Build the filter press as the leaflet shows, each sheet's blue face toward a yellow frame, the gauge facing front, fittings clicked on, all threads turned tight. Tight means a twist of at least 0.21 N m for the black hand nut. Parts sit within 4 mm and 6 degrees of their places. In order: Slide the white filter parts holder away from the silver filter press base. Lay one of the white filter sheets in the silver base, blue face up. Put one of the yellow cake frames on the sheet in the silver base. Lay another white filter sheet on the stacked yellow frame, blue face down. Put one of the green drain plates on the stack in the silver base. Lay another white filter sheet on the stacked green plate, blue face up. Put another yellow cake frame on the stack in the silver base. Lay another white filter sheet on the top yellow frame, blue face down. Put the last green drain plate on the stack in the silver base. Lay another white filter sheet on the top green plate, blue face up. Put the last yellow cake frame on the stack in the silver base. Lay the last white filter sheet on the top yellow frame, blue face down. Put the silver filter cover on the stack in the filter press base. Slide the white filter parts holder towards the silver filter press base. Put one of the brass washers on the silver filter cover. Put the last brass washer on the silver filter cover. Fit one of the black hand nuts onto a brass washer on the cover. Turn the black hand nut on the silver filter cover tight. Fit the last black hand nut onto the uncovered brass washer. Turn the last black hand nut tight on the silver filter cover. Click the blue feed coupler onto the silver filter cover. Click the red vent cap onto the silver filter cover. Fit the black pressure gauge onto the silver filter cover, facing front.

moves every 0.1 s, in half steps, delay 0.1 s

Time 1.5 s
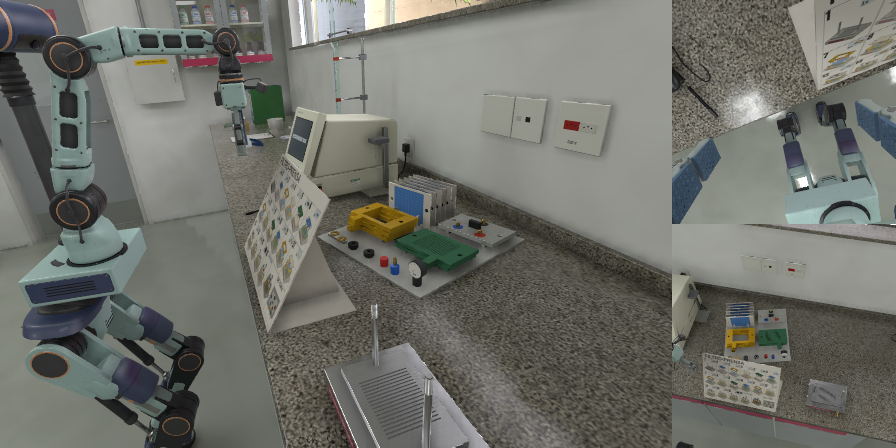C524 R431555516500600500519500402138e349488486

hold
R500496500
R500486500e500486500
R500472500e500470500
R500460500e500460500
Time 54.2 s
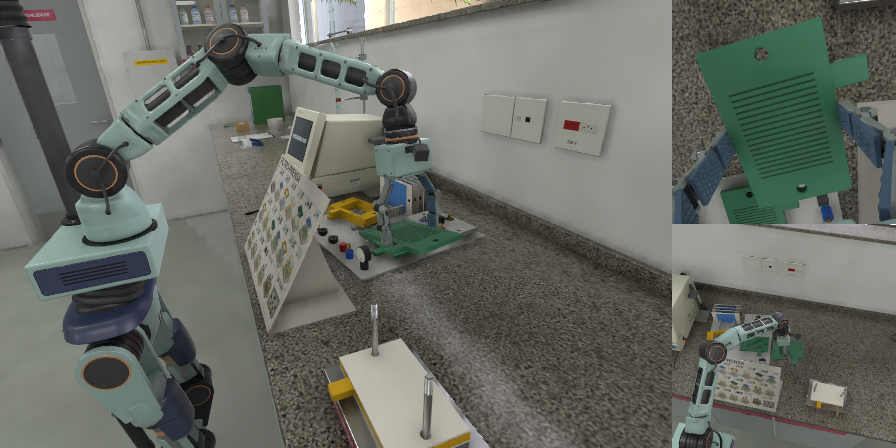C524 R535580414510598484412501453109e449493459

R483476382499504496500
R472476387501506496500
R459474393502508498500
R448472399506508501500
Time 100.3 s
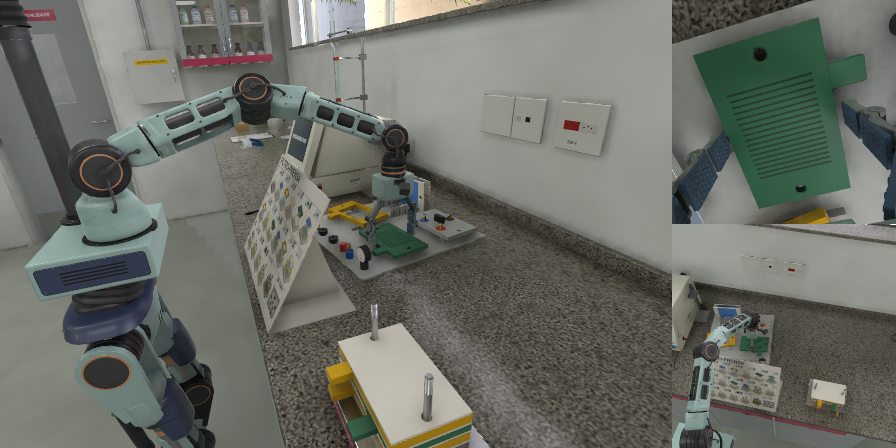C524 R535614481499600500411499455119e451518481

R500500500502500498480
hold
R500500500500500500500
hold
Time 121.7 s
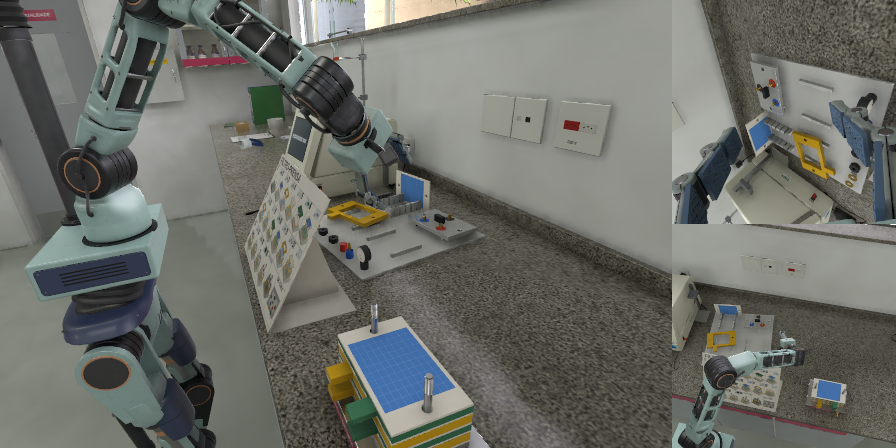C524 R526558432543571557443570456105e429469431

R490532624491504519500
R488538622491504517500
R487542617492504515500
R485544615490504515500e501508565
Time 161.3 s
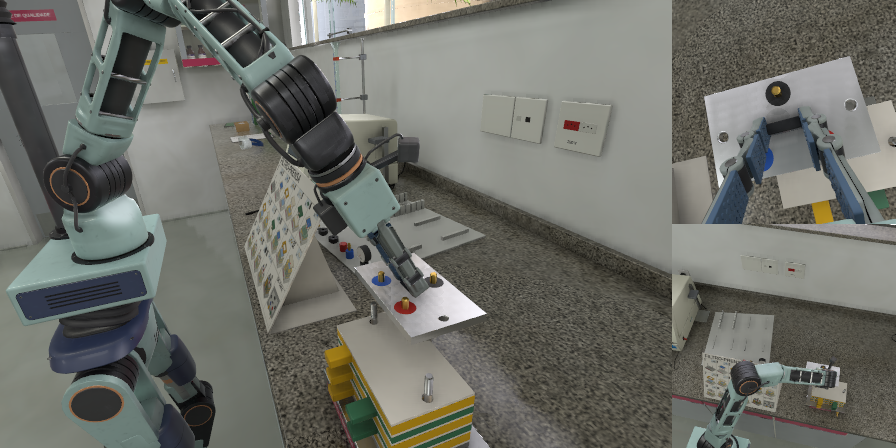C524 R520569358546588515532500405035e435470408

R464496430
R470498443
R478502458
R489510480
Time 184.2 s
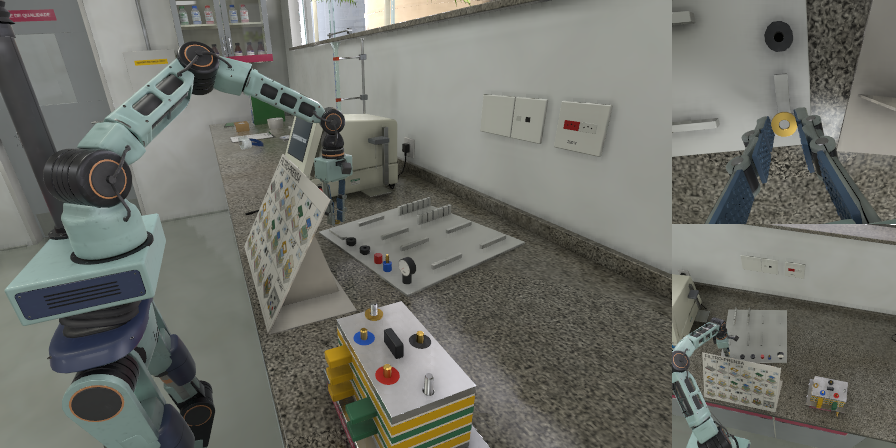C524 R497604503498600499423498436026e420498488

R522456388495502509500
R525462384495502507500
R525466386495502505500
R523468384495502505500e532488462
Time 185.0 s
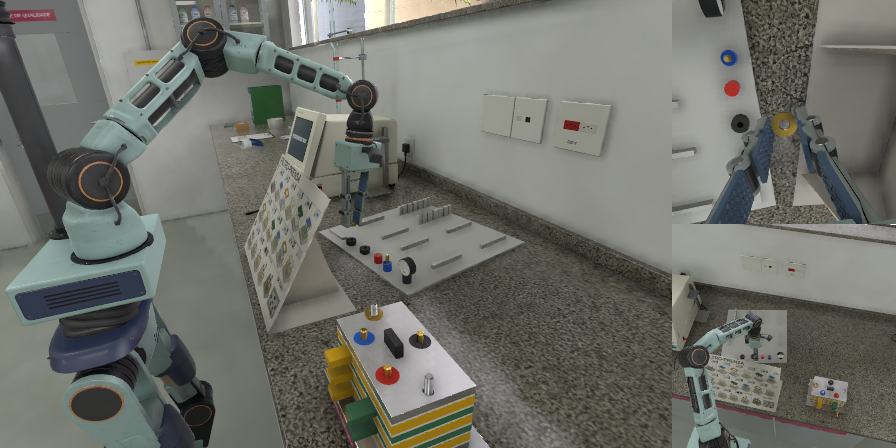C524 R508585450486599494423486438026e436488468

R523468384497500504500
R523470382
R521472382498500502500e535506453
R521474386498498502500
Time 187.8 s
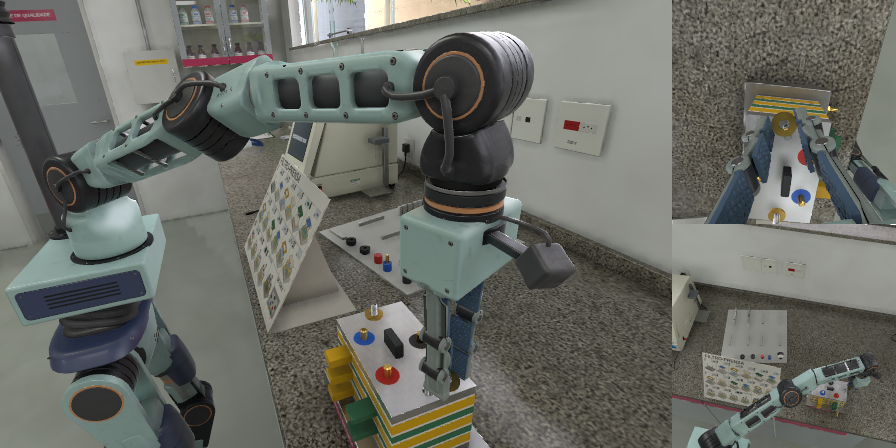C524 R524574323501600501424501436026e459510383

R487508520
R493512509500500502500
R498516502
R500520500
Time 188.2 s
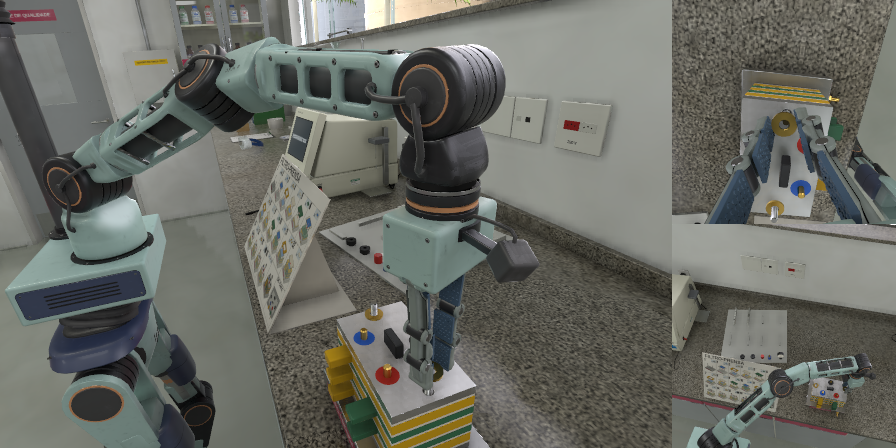C524 R522576327500600500424500436026e460506389

R500522502
R500524500
R502522500
R500514500
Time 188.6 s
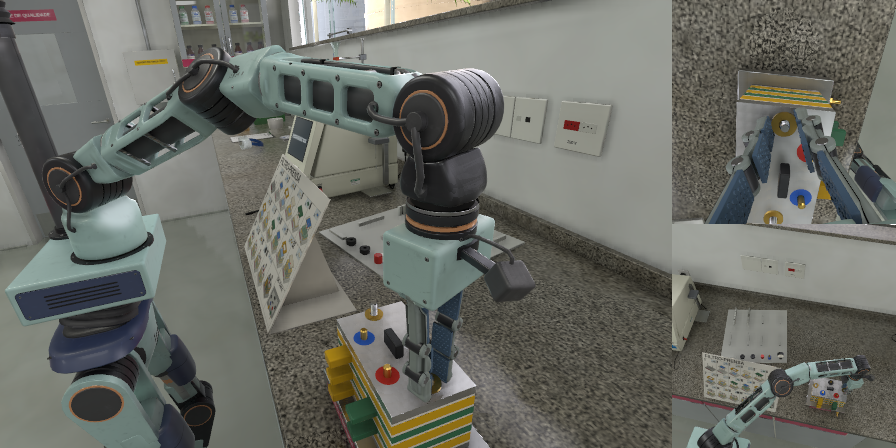C524 R522581326500600500424500436026e461507390

hold
R500502502
hold
R502502500500500500512
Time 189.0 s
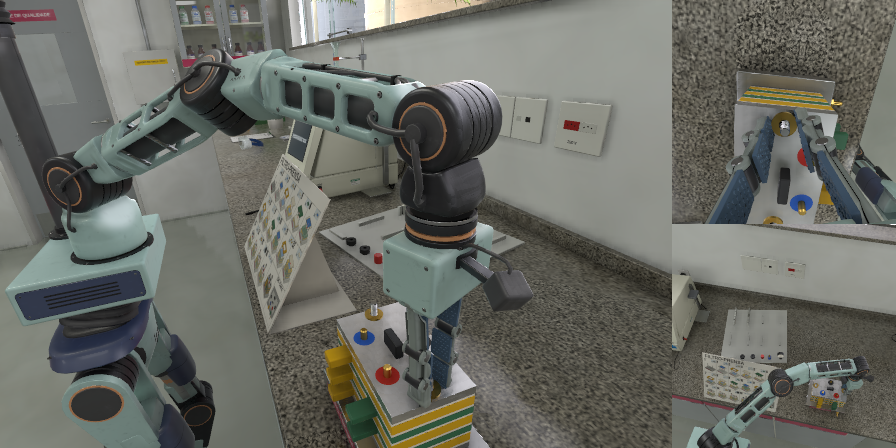C524 R522582326500600500424500436026e461508390

hold
R500502500
hold
R498498500
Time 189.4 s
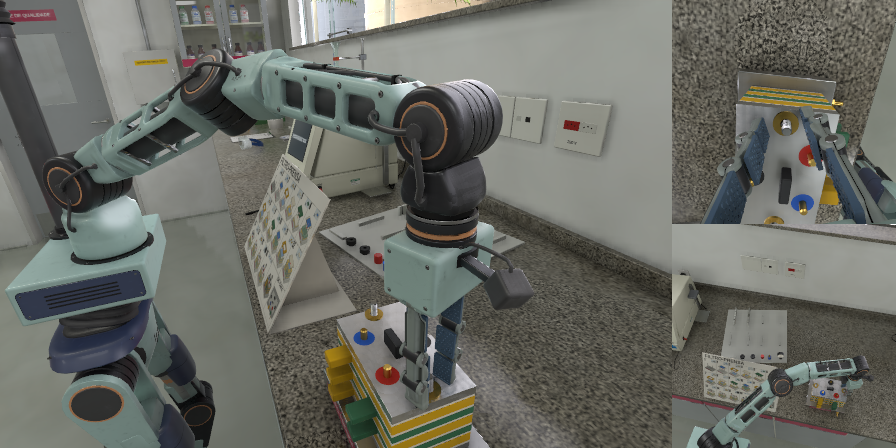C524 R522582327500600500424500436039e461508390

R498474500
R499448504500496502500
R495438534499478506500
R494446568497458510500
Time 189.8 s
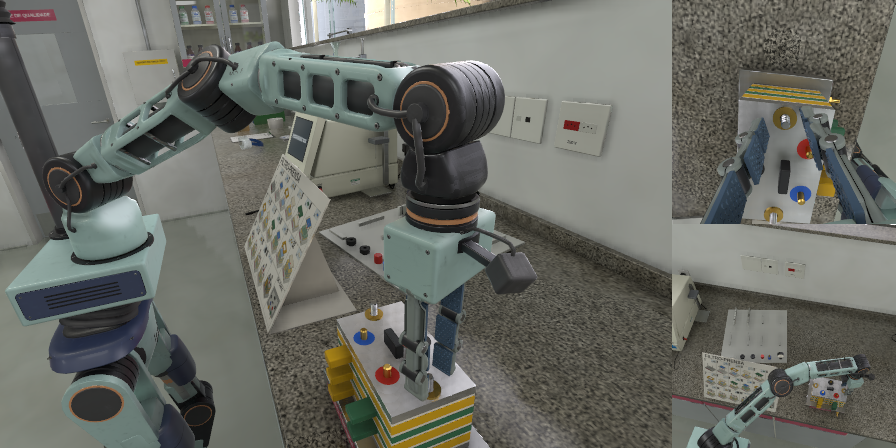C524 R522577327499600500424499435039e460506389

R495464600499452510500
R495484618501454510500e496454596
R494502622503460510500e494464594
R496508625503464508506e490468585
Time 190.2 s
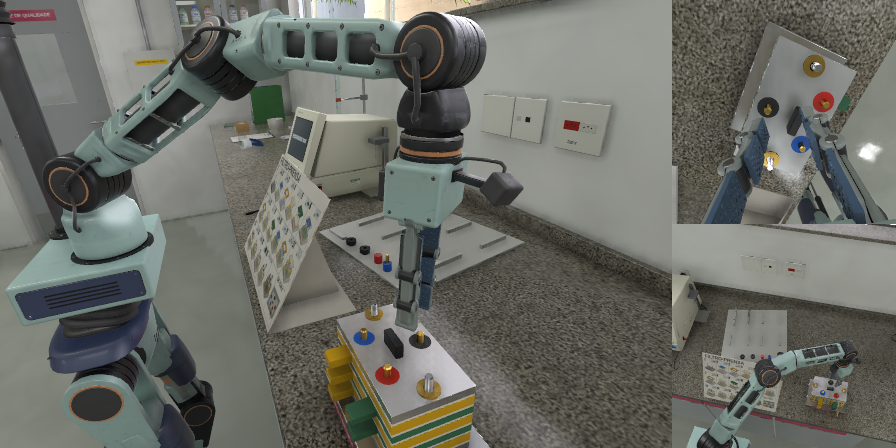C524 R520569347493600498450495414039e459495406

R496514625505466507500e484472579
R496516621505468507500
R496520623505466507500
R496520625505466507500
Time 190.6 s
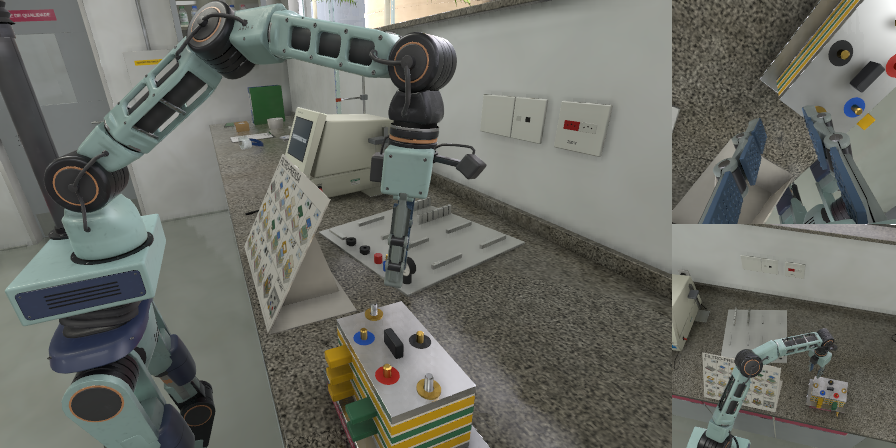C524 R519572374489599498475495403045e455489424

R494522624507466507500
R495522618507466505500
R493526620508466503500e482494554
R490528622506466503500e482498556
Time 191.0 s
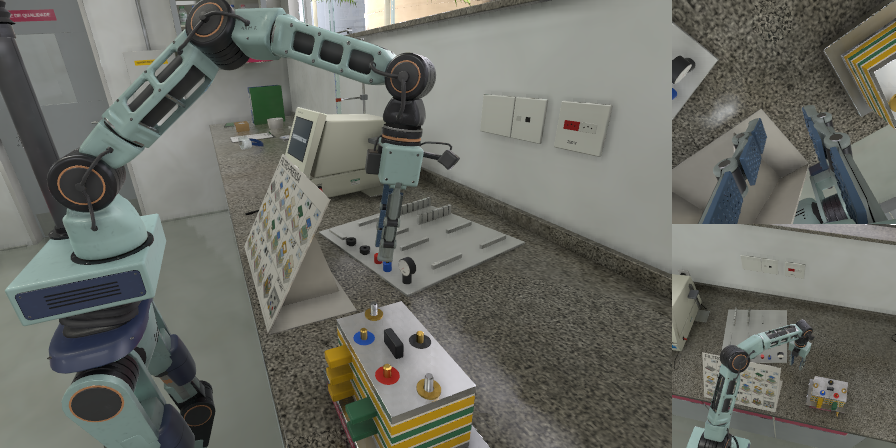C524 R518577404485599498504499400045e450485440

R490530622506464501500e481498550
R491530618508466501500
R489530618508468499500
R487532619506466499500
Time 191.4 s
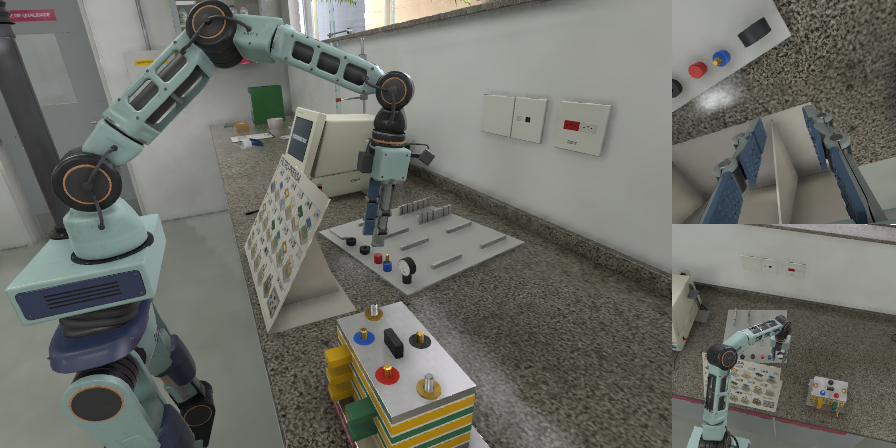C524 R516583428484599498528503404045e446485448

R485532617506466499500
R485534617507466497500e481508546
R483536617507464495500
R481540616507460493500
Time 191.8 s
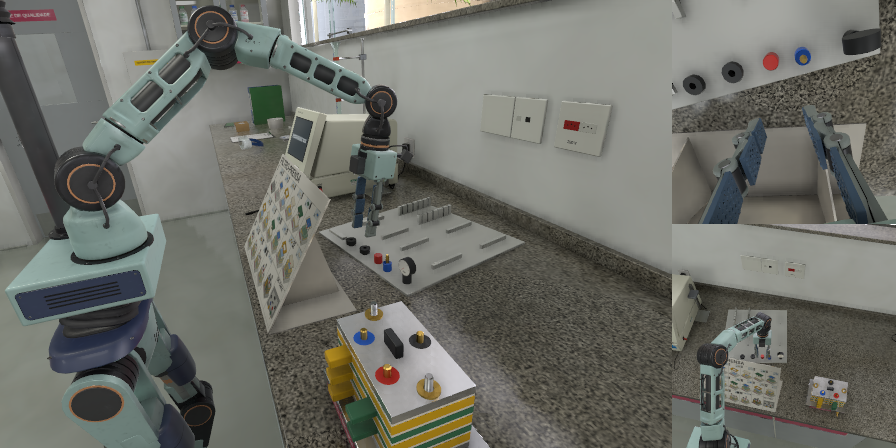C524 R513590454486599498552506415045e442486457

R480548610506456489500
R479558602506452487500
R481558576506458487500
R489550549504466486500
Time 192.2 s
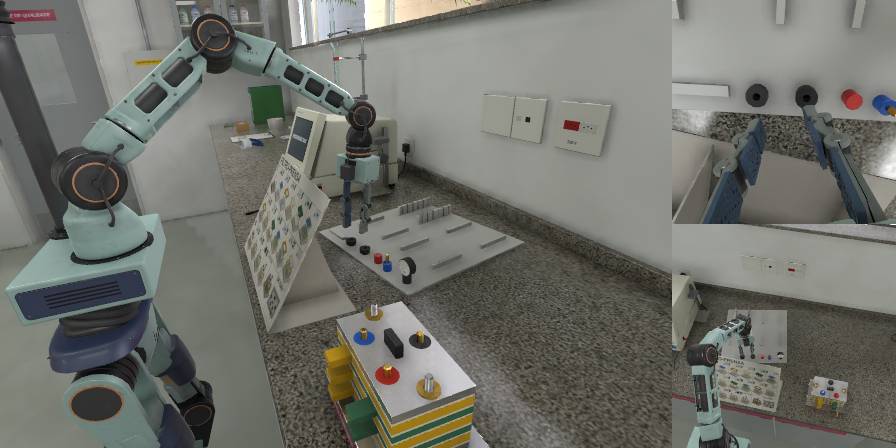C524 R508601479494600499578504437045e438488466

R495528521503480490500
hold
hold
hold
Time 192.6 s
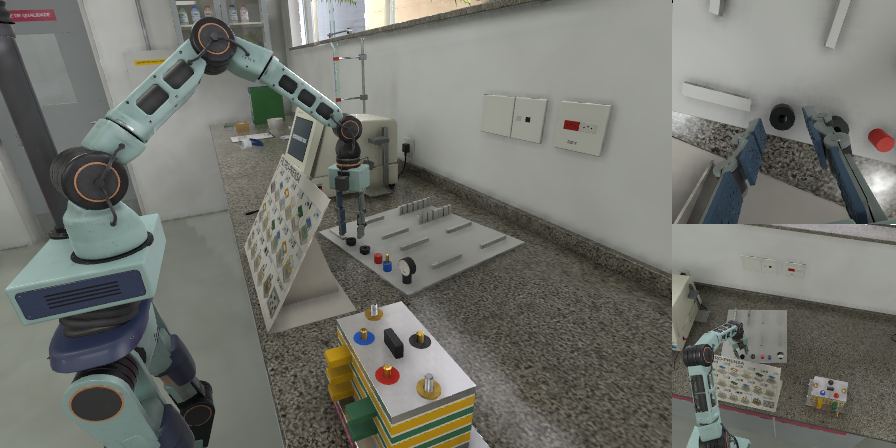C524 R507608485500600500587500451045e436489468

R500500500
R498508502
R498520502
R498530502
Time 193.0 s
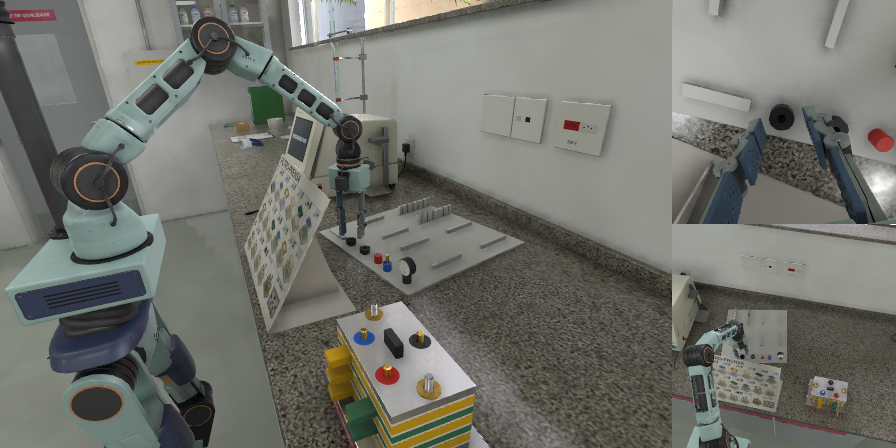C524 R507609485500600500587500450045e436489468

R498532502e506520511
R500522500e504516511
R500508500
hold
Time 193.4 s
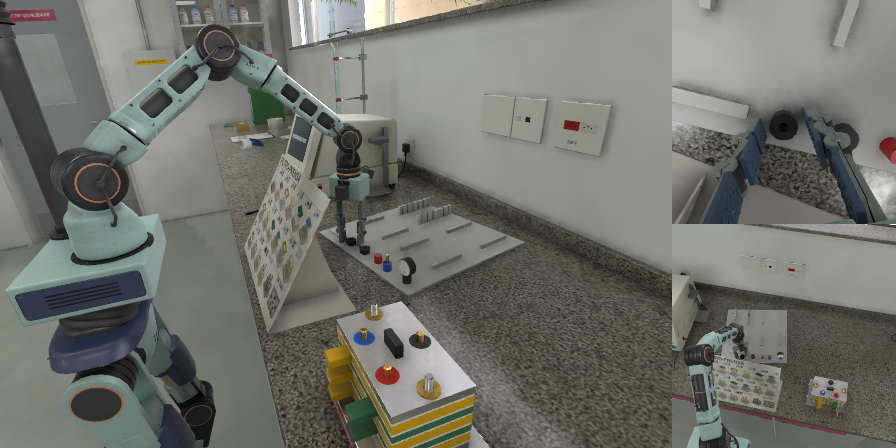C524 R506615485500600500587500450045e438492470

hold
R500500500500500500474
hold
hold
hold
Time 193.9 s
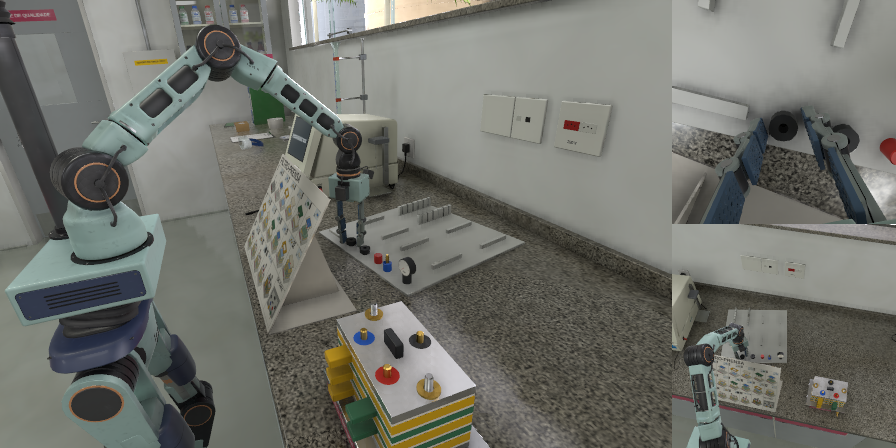C524 R506615485500600500587500450037e438492470

hold
hold
hold
hold
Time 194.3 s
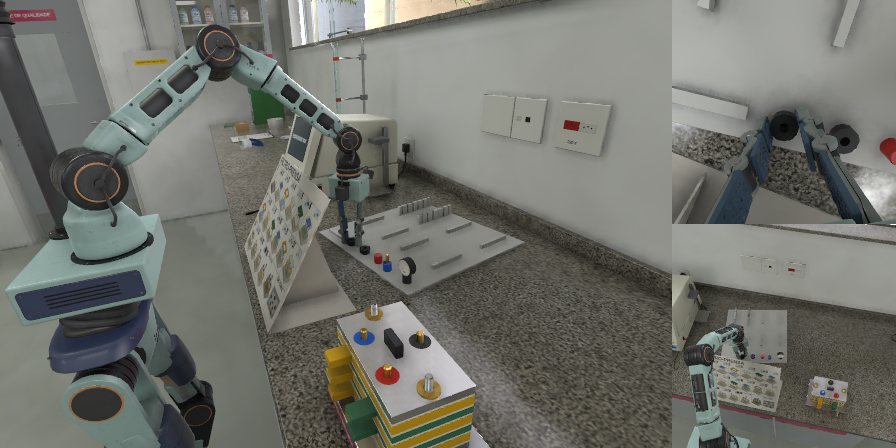C524 R506615485500600500587500450029e438492470

hold
hold
R500472500
R501444494500498502500
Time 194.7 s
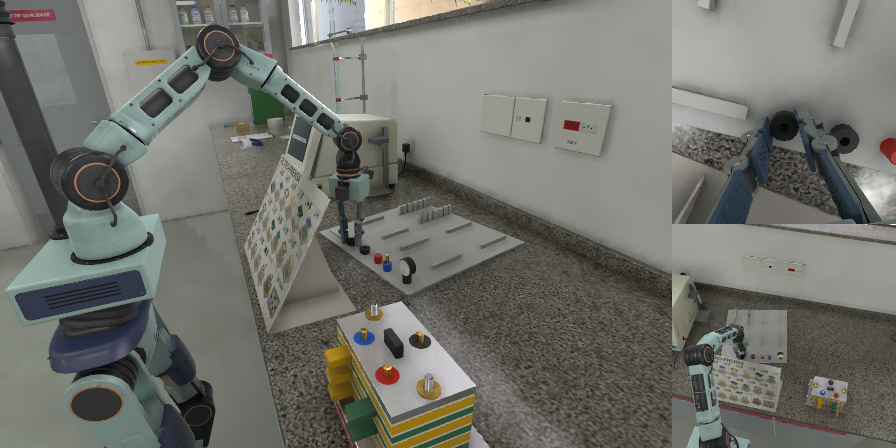C524 R506614485500600500587500450029e438492470

R505430468502480502500
R510434435501462504500
R513444409501460504500
R515454395501464504500
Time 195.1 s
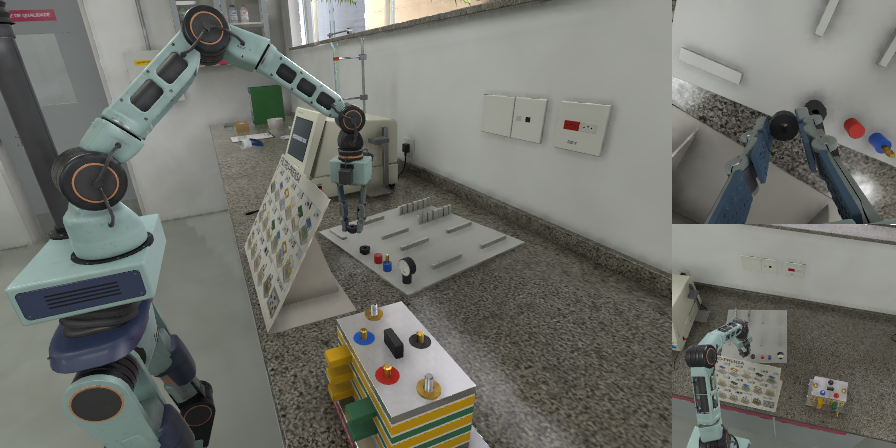C524 R508600476499600501595502468029e436484463

R515462387501470504500
R515464385502472502500e508478445
R513464385502472502500
R513464387500474502500
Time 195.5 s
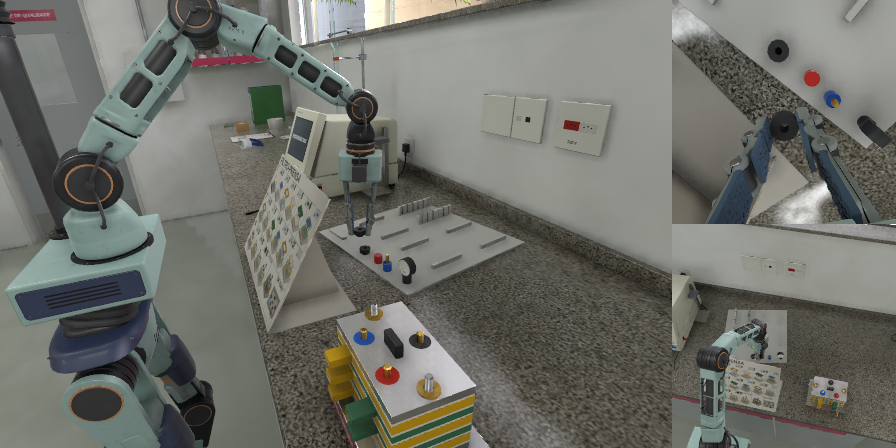C524 R511591450496600502599504491029e438477448

R513466385500474500500
R513466387500474500500
R511468382500474500500
R509470384500474498500e503494452
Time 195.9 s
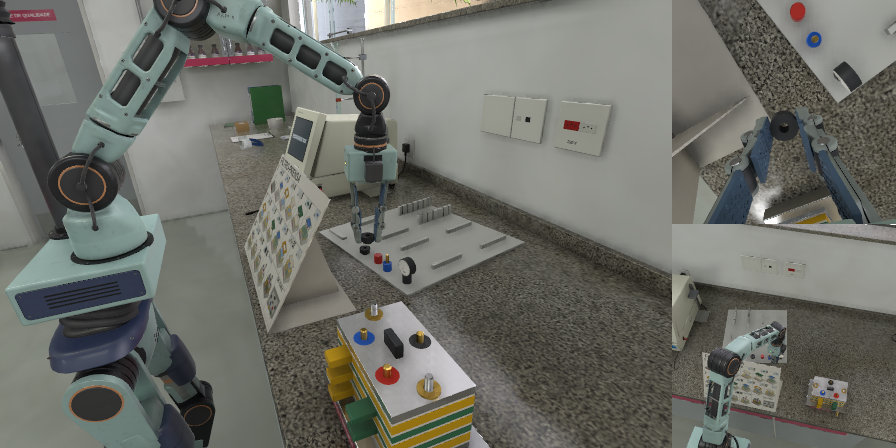C524 R514583425495600501599505511029e439474435

R503468383500474498500e498492455
R497466384498476498500
R489466383498476498500
R481470382498476498500
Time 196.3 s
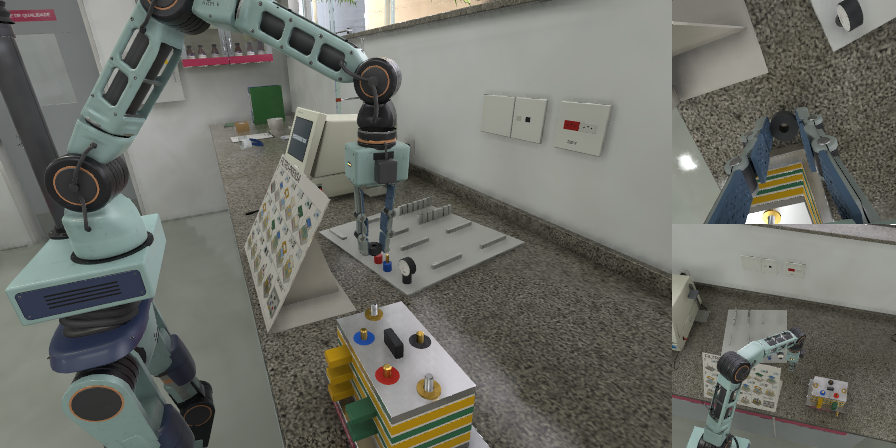C524 R514576399496600501595503530029e440472424

R474480385501478496500
R472490389501478496500
R477498408499480496500
R484502431498484498500
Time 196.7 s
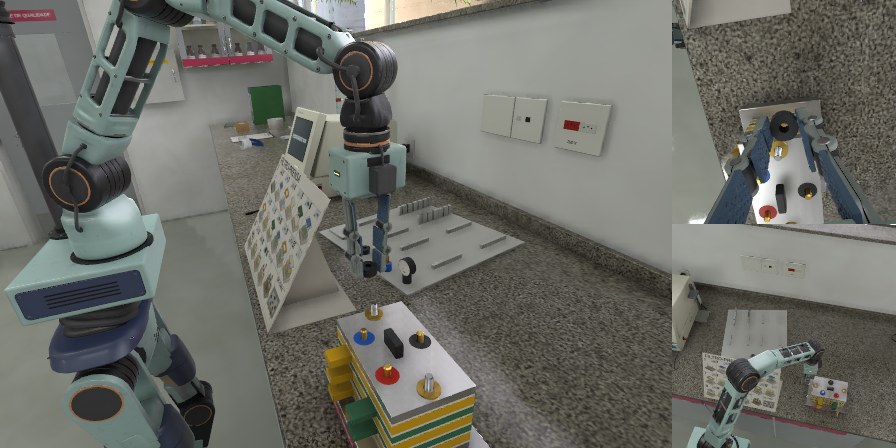C524 R508573374499600501589501546029e437470412

R491504462
R498502488
hold
hold
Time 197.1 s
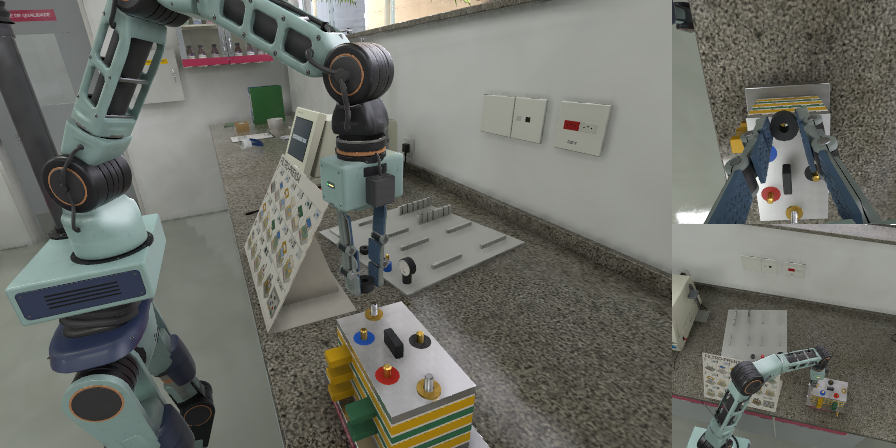C524 R507573367499600500586501550029e437470408

R500500500500500498500
R502500498
R508504487
R514508476
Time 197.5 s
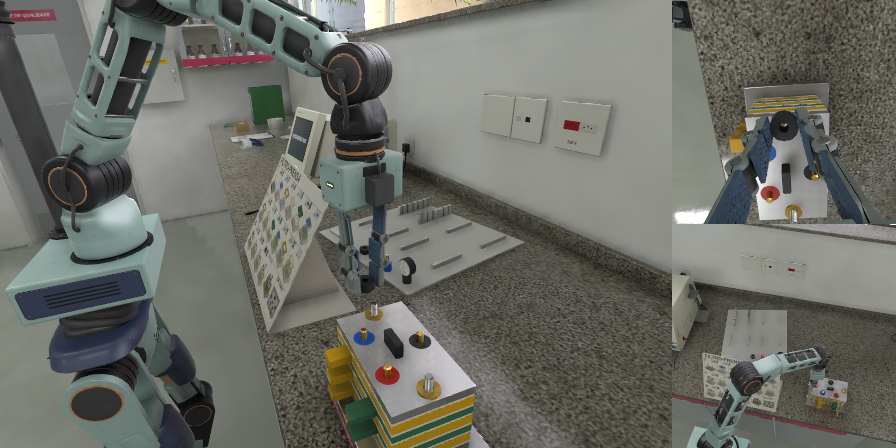C524 R507573367500600500586500551029e436470408

R514512476
R510512487
R505512497
R500516500
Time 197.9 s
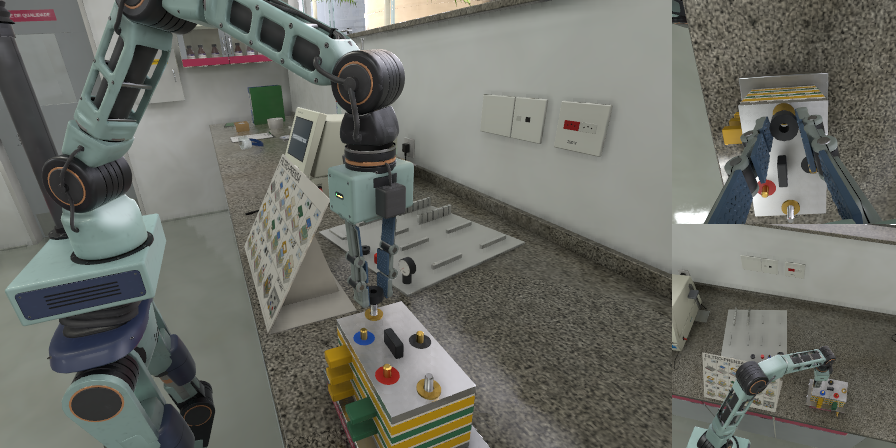C524 R509575362500600500586500550029e440473405

R500518500e509508505
R500520500
R500512500
hold
